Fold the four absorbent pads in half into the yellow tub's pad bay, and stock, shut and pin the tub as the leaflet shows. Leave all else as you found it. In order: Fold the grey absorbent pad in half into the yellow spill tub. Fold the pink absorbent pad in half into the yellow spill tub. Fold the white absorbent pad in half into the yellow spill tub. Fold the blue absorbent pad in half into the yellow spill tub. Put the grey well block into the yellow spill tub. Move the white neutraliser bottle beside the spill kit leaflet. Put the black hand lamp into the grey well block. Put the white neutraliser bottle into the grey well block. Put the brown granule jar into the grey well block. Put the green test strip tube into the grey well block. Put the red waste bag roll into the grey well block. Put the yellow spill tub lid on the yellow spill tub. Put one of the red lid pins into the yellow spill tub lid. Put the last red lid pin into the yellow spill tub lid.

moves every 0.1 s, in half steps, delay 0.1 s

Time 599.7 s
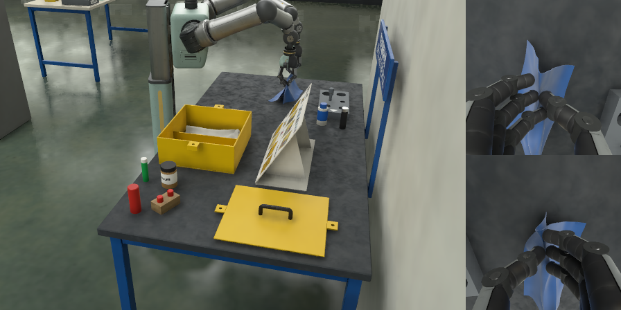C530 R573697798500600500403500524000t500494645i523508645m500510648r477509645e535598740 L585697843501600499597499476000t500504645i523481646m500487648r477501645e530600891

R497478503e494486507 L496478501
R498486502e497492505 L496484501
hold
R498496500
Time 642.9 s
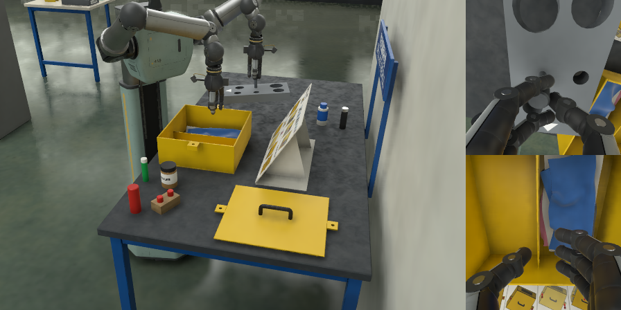C530 R482678667500600500513500599032t500475645i523524647m500524647r477524647e413586654 L525668735498600501498501400018t500513644i523504646m500478647r477509640e534585809

R419488451502484500500t500487500i500512500m500512500r500512500e422490472 L459490462503502503500
R415494452502484500500 L460490460
R416496454500482500500 L460492458502500502500
R414500456500480502500 L461492454502500502500
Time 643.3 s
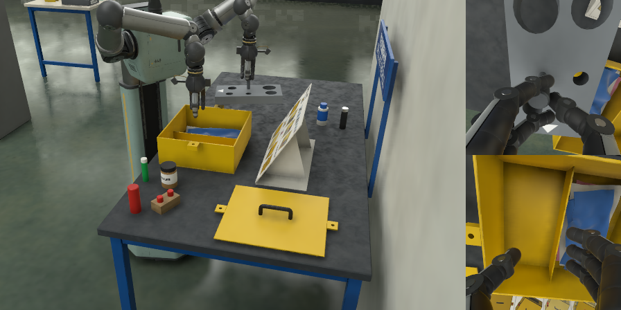C530 R465676656500600500501500600057t500462645i523537647m500537647r477536647e395584648 L517666727497600503497503400018t500513644i523504647m500478647r477509640e532580799

R416500456500480502500 L464492453502500502500
R414500456500482500500e421504488 L464494449502500502500
R416500456500482500500e422504492 L465494447502502502500
R417500459500480500500 L467494445
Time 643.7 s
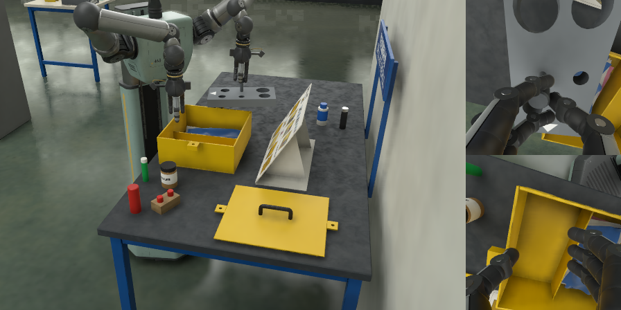C530 R446676646500600500486500599059t500461645i523538647m500538647r477537647e376584644 L509665716495600505496505400018t500513644i523503647m500478647r477509640e530578787

R424500462500482502500 L470494444500500502500e475490437
R445500471500488502500 L473496440
R465498482500492502500 L474496441500500502500t500480490i500496501
R485498494 L474498441
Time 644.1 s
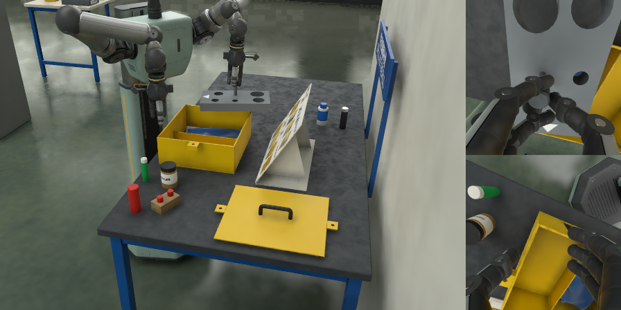C530 R432676638500600500475500597059t500460645i523538647m500538647r477537647e361587643 L503665703494600506496506400018t500513644i523504647m500478647r477509640e525575773

R496498501 L473498440502500500500
L473496440
L473496438500500502500
L474496443
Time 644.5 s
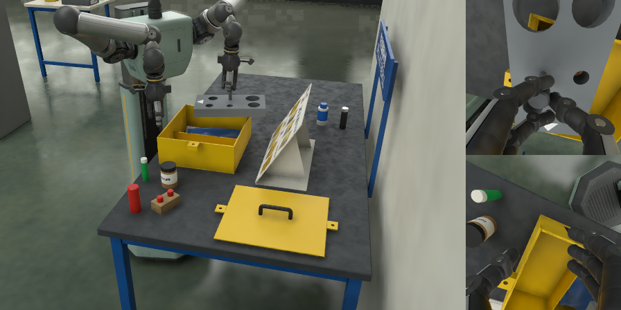C530 R431676637499600500474500597059t500460645i523538647m500538647r477537647e359587643 L497665689493599508496508400018t500513644i523504646m500478647r477509640e519575759

L477496448500500502500
L480496454
L484496463
L489496477
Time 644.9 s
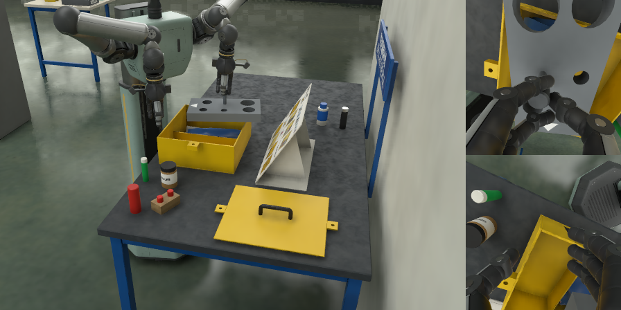C530 R431676637499600500474500597059t500460645i523538647m500538647r477537647e359587643 L492665678492599508496508400018t500513644i523504646m500478647r477509640e511577748

L494496488
L498498498
L500498502
hold
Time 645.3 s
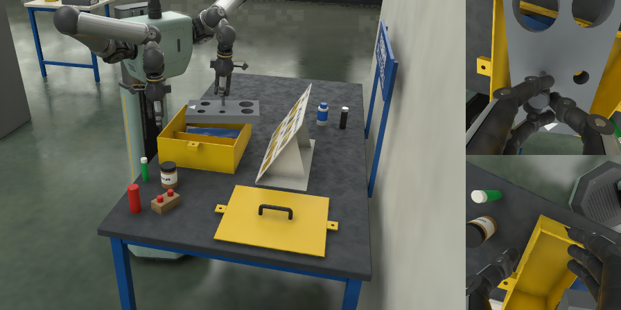C530 R431676637499600500474500597059t500460645i523538647m500538647r477537647e359587643 L491665675492599508496508400018t500513644i523504646m500478647r477509640e509577744

hold
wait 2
R501498504 L503498507
L503498507500500500500
hold
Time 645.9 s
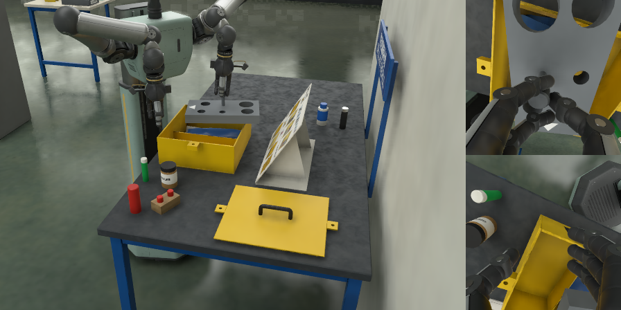C530 R431676637499600500474500597059t500460645i523538647m500538647r477537647e359587643 L491665675492599508496508400018t500513644i523504646m500478647r477509640e509578744

R501498504
hold
B500500499
B503498489
B508494471
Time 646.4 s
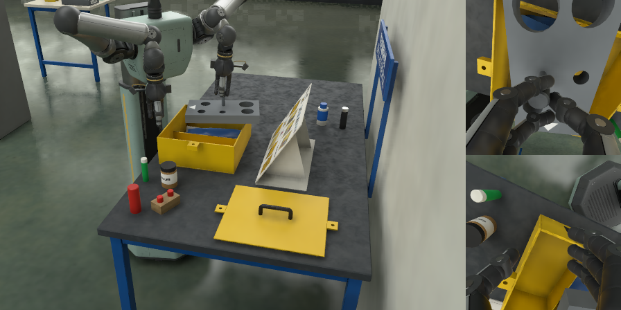C530 R431676637499600500474500597059t500460645i523538647m500538647r477537647e360587643 L490665675492599508495508400018t500513644i523504646m500478647r477509640e509578744

B513491456
B516489447
R497500497500500498500 L497498497 B515489449
B511491461
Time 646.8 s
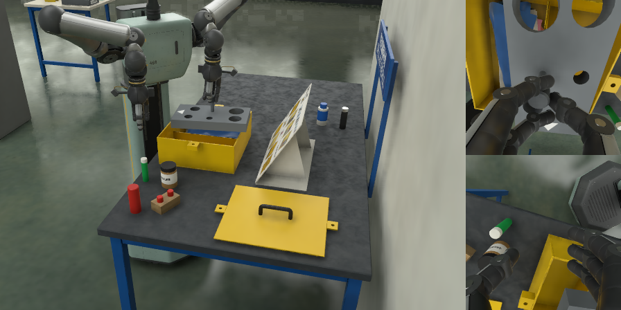C530 R414677628499600500488500599059t500460645i523538647m500538647r477537647e346587644 L478665657493599509482508402018t500513644i523504646m500478647r477509640e506578726

B506496479
hold
hold
hold
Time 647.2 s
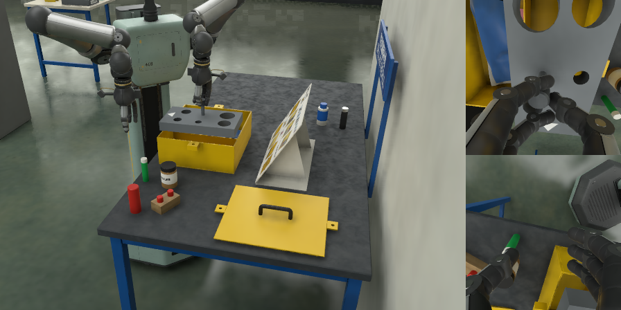C530 R406676626500600500493500600059t500460645i523538647m500538647r477537647e336587645 L471664651494599509477508403018t500513644i523504646m500478647r477509640e503577715

hold
hold
hold
hold
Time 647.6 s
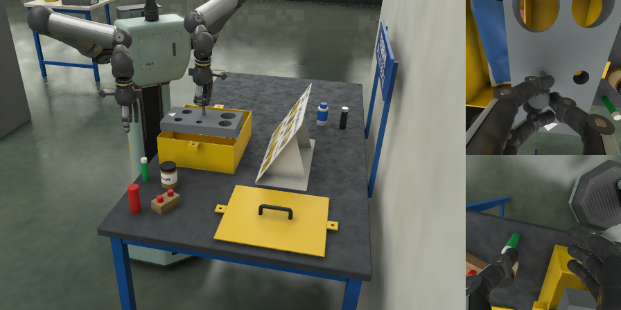C530 R406676625500600500493500600059t500460645i523538647m500538647r477537647e336587645 L472665651494599510477508403018t500513644i523504646m500478647r477509640e503577715

hold
R501498504
hold
R500498502 L500500502
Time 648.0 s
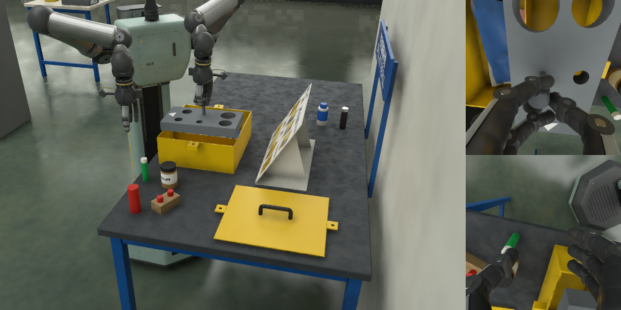C530 R406676626500600500493500600059t500460645i523538647m500538647r477537647e336587645 L472665651494599509477508403018t500513644i523504646m500478647r477509640e503577715

L499502504
L499506506
L497512505500500502500
L497516503
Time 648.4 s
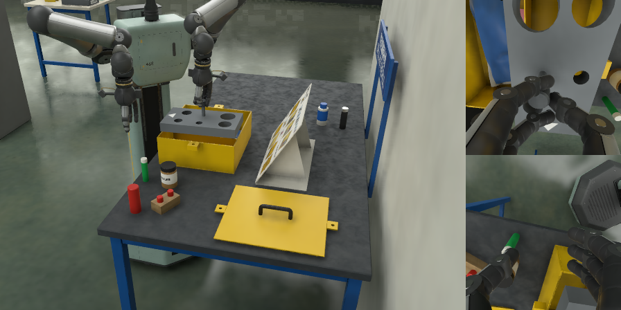C530 R406676625500600500493500600059t500460645i523538647m500538647r477537647e336587645 L471666651494599510477508403018t500513644i523504646m500478647r477509640e503578715

L497516503500502502500
L497514503
L499512504
L501512504
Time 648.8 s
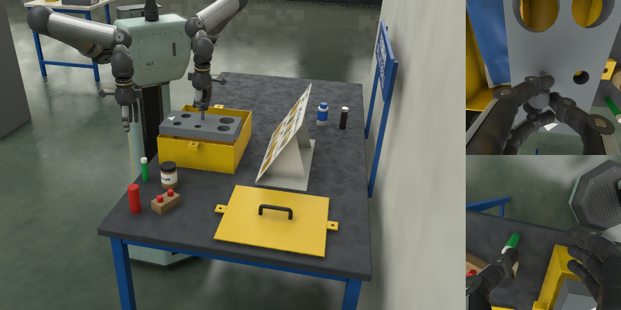C530 R406676625500600500493500600059t500460645i523538647m500538647r477537647e336587645 L471670651493599510476508403018t500513644i523503646m500478647r477509640e505580714

L502514502
L500514502
L500512502
L501512504
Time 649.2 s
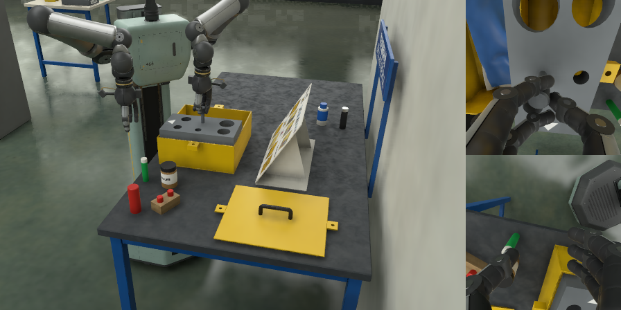C530 R406676625500600500493500600059t500460645i523538647m500538647r477537647e336587645 L471673651493599510476508403018t500513644i523503646m500478647r477509640e505582713

L501512504
L502508502
L502504502
hold
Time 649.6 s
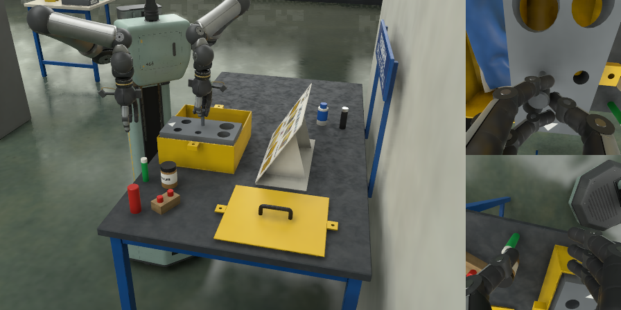C530 R406676625500600500493500600059t500460645i523538647m500538647r477537647e336587645 L471676651493599510476508403018t500513644i523503646m500478647r477509640e506584712

L499498504
hold
hold
L502500502
L502506502
